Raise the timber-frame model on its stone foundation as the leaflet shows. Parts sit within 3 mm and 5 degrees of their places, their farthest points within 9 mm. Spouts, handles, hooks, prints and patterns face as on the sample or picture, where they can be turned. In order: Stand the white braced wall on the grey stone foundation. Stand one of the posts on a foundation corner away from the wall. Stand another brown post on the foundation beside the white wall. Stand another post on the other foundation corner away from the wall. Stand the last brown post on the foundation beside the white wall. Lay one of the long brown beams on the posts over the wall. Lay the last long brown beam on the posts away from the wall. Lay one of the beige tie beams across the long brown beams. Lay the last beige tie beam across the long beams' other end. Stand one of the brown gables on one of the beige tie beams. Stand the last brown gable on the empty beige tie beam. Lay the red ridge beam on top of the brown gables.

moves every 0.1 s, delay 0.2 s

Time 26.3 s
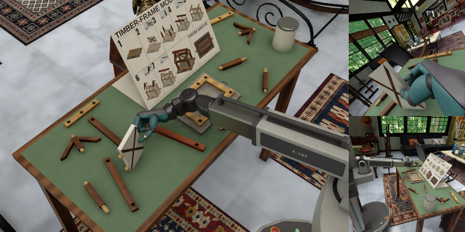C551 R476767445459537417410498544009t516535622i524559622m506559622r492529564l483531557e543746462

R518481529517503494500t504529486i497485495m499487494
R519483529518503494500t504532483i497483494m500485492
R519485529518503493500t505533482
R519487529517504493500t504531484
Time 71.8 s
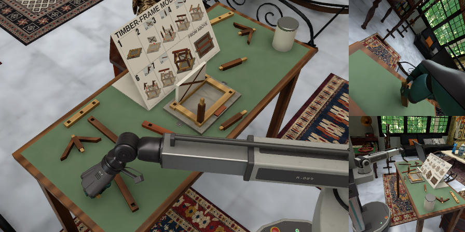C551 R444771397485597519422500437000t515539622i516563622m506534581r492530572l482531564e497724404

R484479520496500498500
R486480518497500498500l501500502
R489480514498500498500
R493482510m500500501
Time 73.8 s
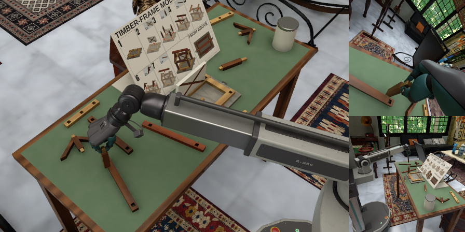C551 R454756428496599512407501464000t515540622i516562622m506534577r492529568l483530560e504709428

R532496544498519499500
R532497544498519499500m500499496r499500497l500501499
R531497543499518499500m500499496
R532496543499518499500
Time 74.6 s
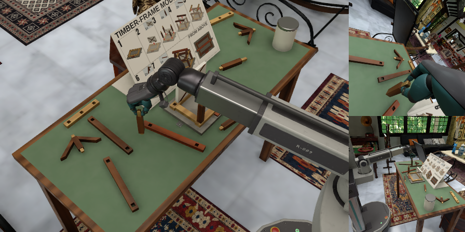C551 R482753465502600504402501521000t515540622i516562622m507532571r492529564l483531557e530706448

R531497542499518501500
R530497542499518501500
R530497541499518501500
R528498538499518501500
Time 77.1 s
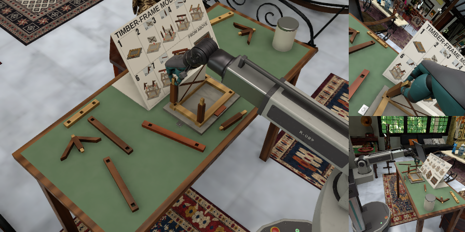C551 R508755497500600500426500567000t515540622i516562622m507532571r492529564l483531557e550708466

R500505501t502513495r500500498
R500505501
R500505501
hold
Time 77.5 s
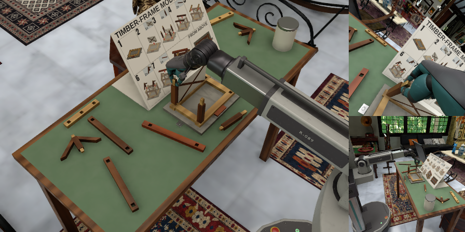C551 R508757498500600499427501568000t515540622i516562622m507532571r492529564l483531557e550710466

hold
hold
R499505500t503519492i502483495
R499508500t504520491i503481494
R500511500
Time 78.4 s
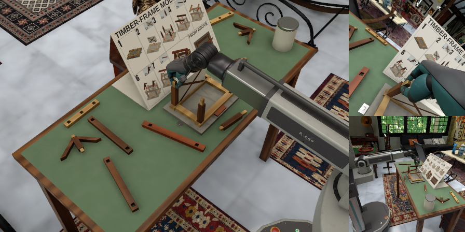C551 R508760498500600499427500568000t516541622i516562622m507532571r492529564l483531556e550713466

Rt502519491
R499509501
R499507501
hold
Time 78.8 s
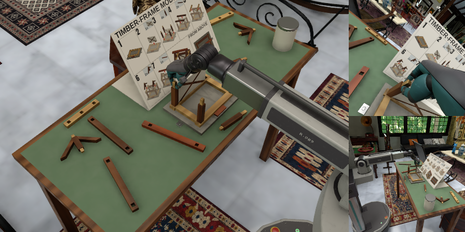C551 R508760498500600500427500568000t515542621i516563622m507532571r492529564l483531556e550713466

R499507500
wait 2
R499504500t502514494i502485496r500500499
R499502500t501505498i501495499
R499500500t500499500i500501500r499500500
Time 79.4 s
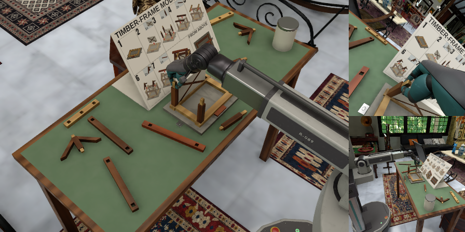C551 R508760498500600499427500568000t515541621i516563622m507532571r492529564l483531556e550713466

R500498500r499500500
R500494500i500501500r500500499
R499489500500499500500t500500499r500500499
R499485499500497500500t500497499i500502500
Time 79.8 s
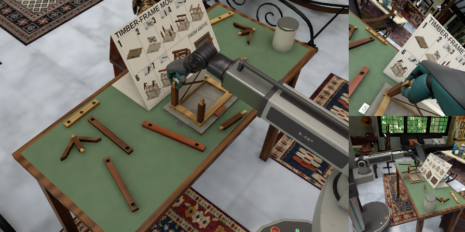C551 R508759498500600499427501568000t515540622i516565622m507532570r492529564l483531557e550712466

R499483498501494499500t501490500i500508500m500500503r500500503l500499504
R498484495501490498500t500483500i499513500m500501507l500500504
R497486491502486497500t500483501i499513500m500500509r499501509l500500509
R497490486503484497500i500508501m500503510r499501506l500501505
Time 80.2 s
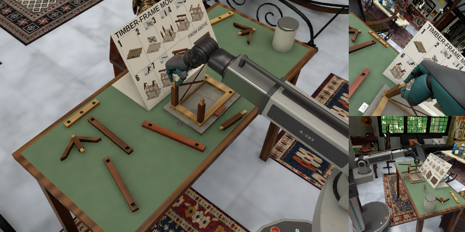C551 R508752496502600501420501560010t515528621i515574623m507533575r492529567l482531560e550706466

R496491481503482497500i500502500l500501508
R495493476503481498500i500498500m500503506r500501503l500501506
R494494473503480498500r500501503
R494496470503481498500i500497500m500501503r500501503
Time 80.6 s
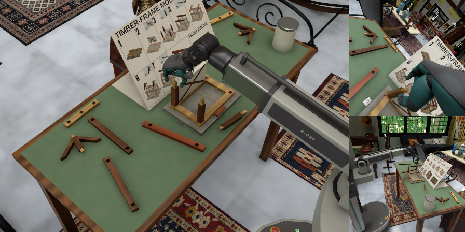C551 R506748489505600506409502540022t515520622i515578623m507535583r491530574l482531567e550703463

R494496468503481499500m499501502r500501502l500501502
R494496466503481499500l500501502
R494497465503481499500
R493498463503481500500m500500501
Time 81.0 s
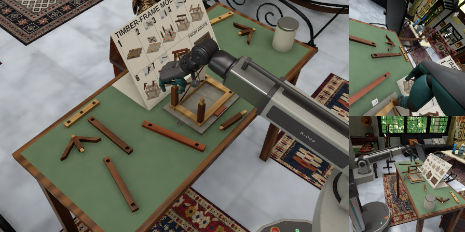C551 R504746476504599513401502514021t515520622i515576623m506536586r491531578l482532570e550701455

R493498462503480500500
R493499461503480500500
R493500461503481500500
R494500460502481501500
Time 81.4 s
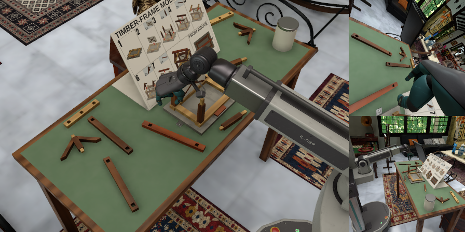C551 R501745460500598519401503486021t515520622i515576623m506536587r491531578l481532570e549700445

R493500459502480501500
R493501459503481501500
R493502459503481501500
R494502459502481501500
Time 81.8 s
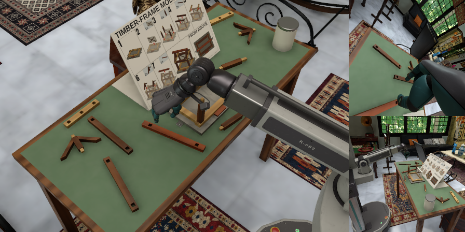C551 R497745440492597524410504457021t515520622i515576623m506536587r491531578l481532570e547701435

R493502459502480501500
R493503460502481502500
R493504459502480502500
R493504459501481502500
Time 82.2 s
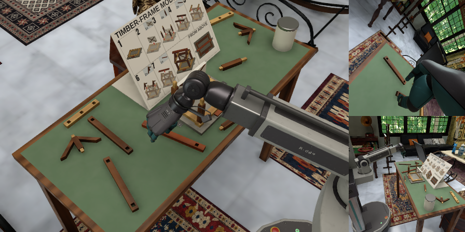C551 R495746425485596525423504436021t515520622i515576623m506536587r491531578l481532570e544702425

R493504460501481502500
R493505459501480502500
R493505460501480503500
R493506460501481503500
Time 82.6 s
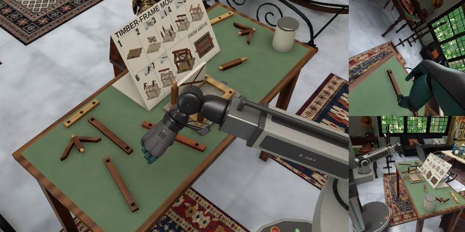C551 R491748405474594521447505415021t515520622i515576623m506536587r491531578l481532570e540704415

R493507461500481503500
R493508461500481503500
R494508461500481503500
R494508461500480503500
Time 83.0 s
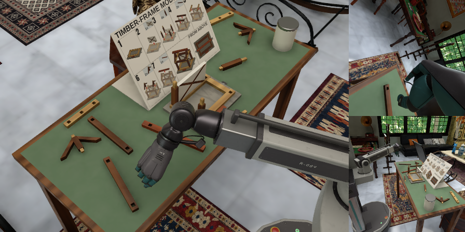C551 R488751388465592515472505404021t515520622i515576623m506536587r491531578l481532570e535706405

R493509463500480503500
R493511464499481504500
R494512464499481504500
R494513465498481504500
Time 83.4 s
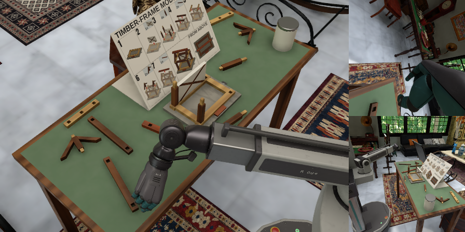C551 R485755371457590504500504400021t515520622i515576623m506536587r491531578l481532570e528710396

R494515467498481504500
R494516469497481505500
R494518470497481505500
R495520472496482506500
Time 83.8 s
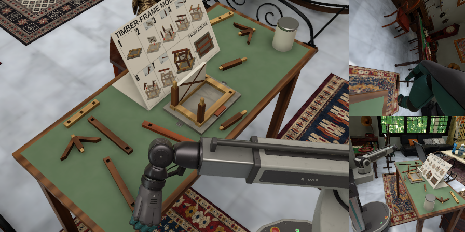C551 R482761358453588492523503403021t515520622i515576623m506536587r491531578l481532570e521716388

R495522476496482506500
R496524479495482506500
R496526483494483506500
R498525489494486506500
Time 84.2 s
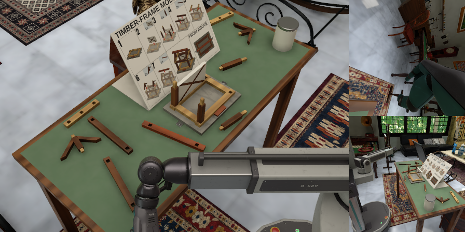C551 R480771345450582472550501414021t515520622i515576623m506536587r491531578l481532570e514726383

R498521494495489505500
R499514497497493503500
R499508499498496502500
R500504501
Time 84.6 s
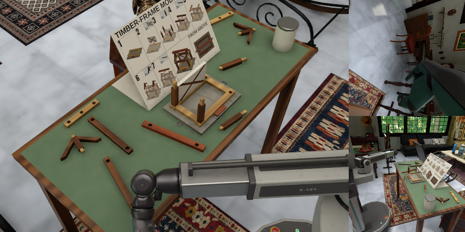C551 R479779341449577460562500421021t515520622i515576623m506536587r491531578l481532570e510736382

R500501502
hold
hold
hold
hold
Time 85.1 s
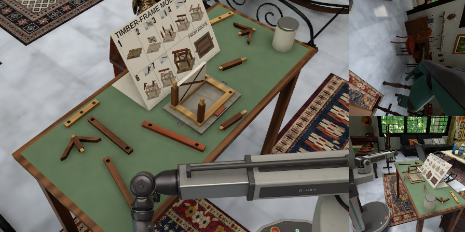C551 R479780341449576460563500422021t515520622i515576623m506536587r491531578l481532570e510737383

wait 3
B500499500
B499494500
R500499502 B499488500
B498480500
B497474500
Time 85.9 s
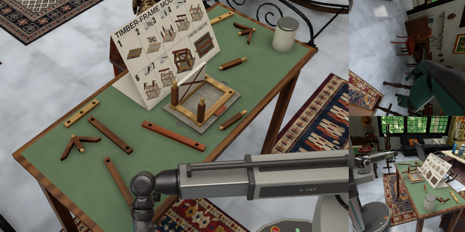C551 R480780343449576460563500422021t515520622i515576623m506536587r491531578l481532570e512737385

B496468500
B496462500
B495456500
B494450500
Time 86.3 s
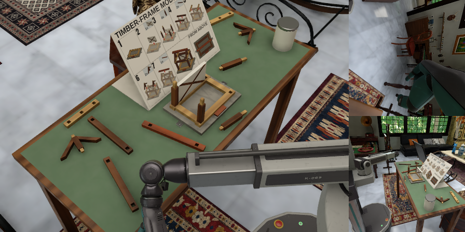C551 R489779356449576460563500422021t515520622i515576623m506536587r491531578l481532570e518737396

B494446500
B493441500
B493437500
B493433500
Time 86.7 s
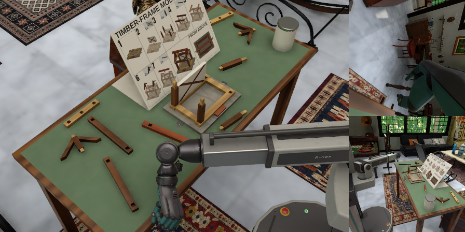C551 R500779373449576460563500422021t515520622i515576623m506536587r491531578l481532570e531737415

B492430501
B492428501
B491425500
B491425500
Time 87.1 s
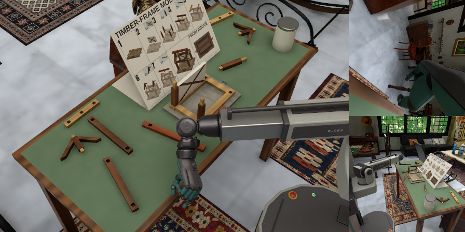C551 R515779397449576459563500422021t515520622i515576623m506536587r491531578l481532570e546737438

B491424500
B492424500
B492425500
B492426500
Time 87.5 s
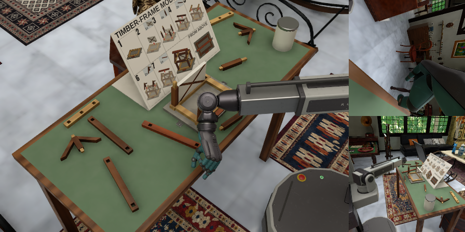C551 R534779427449576460563500422021t515520622i515576623m506536587r491531578l481532570e563737465

B491428500
B491429498
B491431499
B493435501
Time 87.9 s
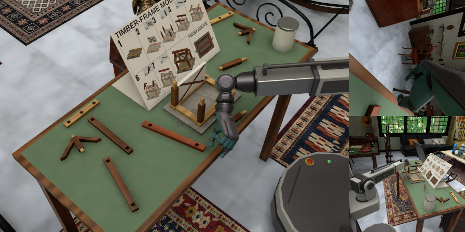C551 R549779446449577460563501422021t515520622i515576623m506536587r491531578l481532570e579737493

B494441501
B495444503
R515493495501499501500 B495449503
B494456500
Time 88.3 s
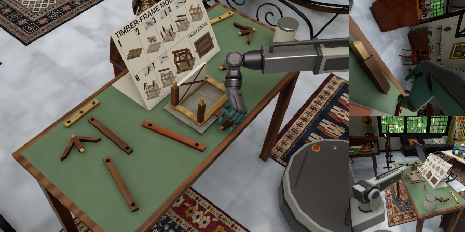C551 R559781472450576459563499422021t515520622i515576623m506536587r491531578l481532570e595736515

B495463499
B496469499
B497475500
B498481500
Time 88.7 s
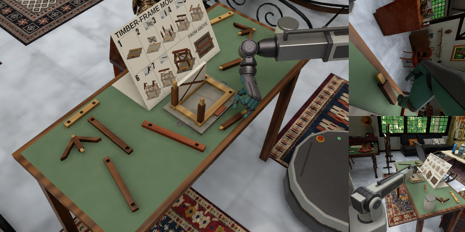C551 R571779485450576459563500422021t515520622i515576623m506536587r491531578l481532570e605736528

B499487500
hold
hold
hold
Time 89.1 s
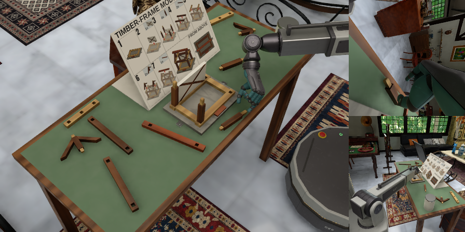C551 R574779490450576459563500423021t515520622i515576623m506536587r491531578l481532570e608736533

hold
hold
R502500502
R502500503
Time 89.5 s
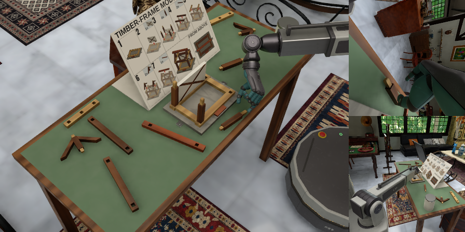C551 R574779490450576459563500423021t515520622i515576623m506536587r491531578l481532570e608736533

R503501503500500501500
R503500503
R502500502
hold
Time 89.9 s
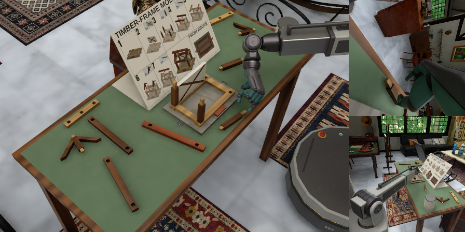C551 R575779491449576459563501423021t515520622i515576623m506536587r491531578l481532570e609736534

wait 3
R502501501
hold
R502500500
hold
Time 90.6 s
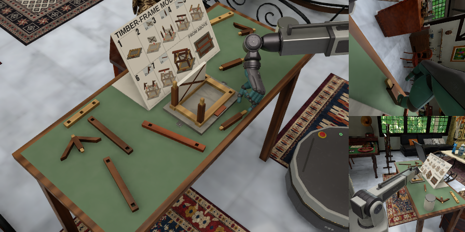C551 R575780491449576459563501423021t515520622i515576623m506536587r491531578l481532570e609736534

hold
R501506501499501500500t500501500
R501513501t500505500i500496500
R500519501
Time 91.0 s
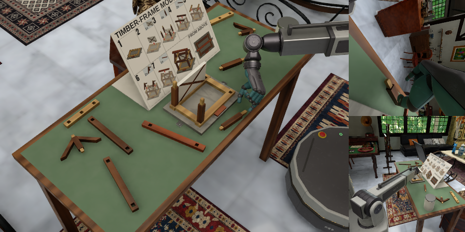C551 R575780491449576459563500422021t515520622i515576623m506536587r491531578l481532570e609737534

R500522500i500496500
R500521500t500504500i499496500
R501517500t500504500i500496500
R501511500t500504500i500495500
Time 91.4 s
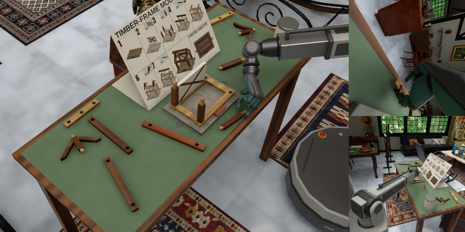C551 R574789490449576459563500422014t515525622i515571623m506536587r491531578l481532570e609744534

R501507501t500504500i501494499
Rt500504500
R502501501t500504500i500497500
Rt500504500i500501500
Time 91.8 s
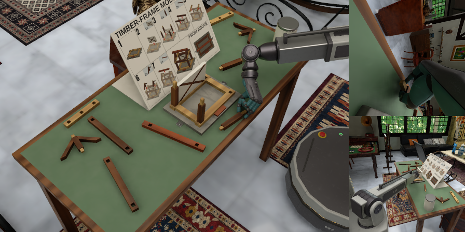C551 R574792490449576459563500422006t515529622i516564622m506536587r491531578l481532570e609747534

Rt500504500
Rt500504500i500498500
Rt500504500i500496499
Rt500504500i501495499
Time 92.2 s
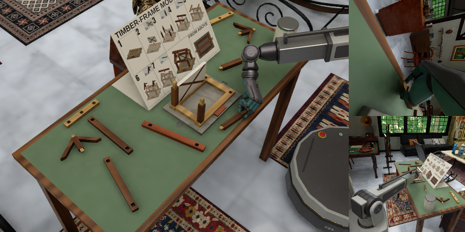C551 R574792490449576459562500422002t515534622i516565623m506536587r491531578l481532570e609747534

Rt500504500
Rt500502500i500505501
Rt500504498i499503500m500500499l501500500
R501499500t501508496i500497499m500499496r500499496l501499497
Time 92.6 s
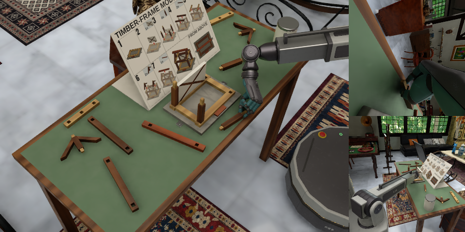C551 R574792490449576459562500422000t515537622i516563622m506536587r491531578l481532570e609747534

R500494500501500499500i500494499m500498496l502499496
R500488500502500497500t500504499i500496500m500498496r500499496
R498480498504500495500t499502500i500498500m500498496r500499496l502500496
R496474496505500494500t499501500i500499500m501498496r500499496l501500497
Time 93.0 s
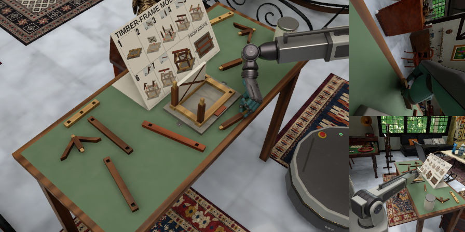C551 R574790490451577460562500422000t516540621i516563622m506535583r492530575l483531567e608744533

R493470494505500494500t499503500i500498500m501499496r500499496
R491470493505500494500t500503500i500499500
R488471490506500493500m500500499r500500499l500500502
R485472488506500493500m500500501r500501501
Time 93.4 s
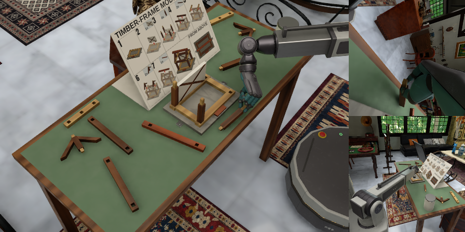C551 R571777487459585467562500422000t515539622i516563622m507534580r492529571l483531563e602732529

R483475486505500493500l500501503
R482478485505500494500m500501502
R482479485505500494500r500500501
R484479487504500495500l500500502
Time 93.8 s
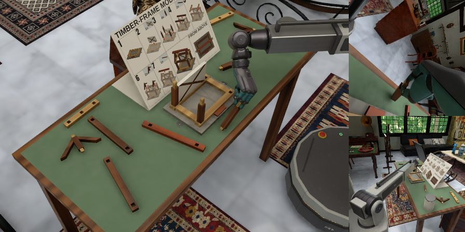C551 R564768482467591473563500422000t515539622i516563622m507534581r492530573l482531565e590720521

R489480490503500497500
R493482494502500498500m500500501
R497486498i500499500
R500491500
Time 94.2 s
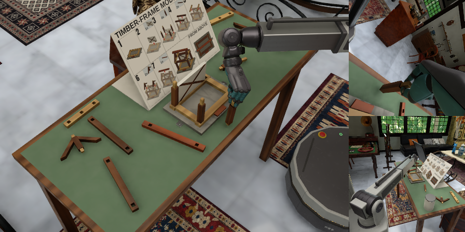C551 R559760478472594478563500422000t515539622i516564622m507535582r492530574l482531567e582712515

hold
hold
hold
hold
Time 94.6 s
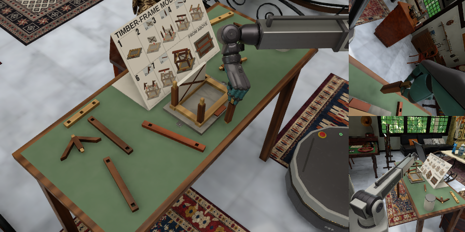C551 R559758478473594478563500422000t515539622i516564622m507535582r492530574l482531567e581710514

hold
R502499503501503500500t500507497i501495499
R502498506502506499500t501511496i502490498m500499497r500499497l501500498
R503497510502510499500t501513495i502488498m500499496r500499496l502500496
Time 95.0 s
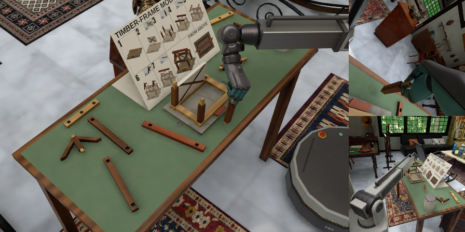C551 R559758478472594479562501421000t515539622i516564622m507535582r492530574l482531567e582710515

R503497513503514499500m500499496r500499496
R504496515504516499500m500499496r500499496l501500496
R504496516504517499500t501513495m500499496r500499496l501500496
R504496516503518499500m500499496r500499496
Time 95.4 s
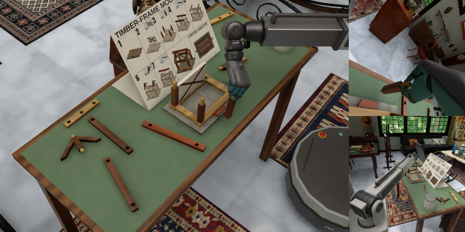C551 R560756484471595490544504410000t515540622i516562622m507534578r492529570l483531562e587708518

R504496517502519499500m500499496r500499496l501500497
R504496517502518499500m500499496r500500496l500500497
R504497517502518499500m500499496
R504496517501518499500m500499496
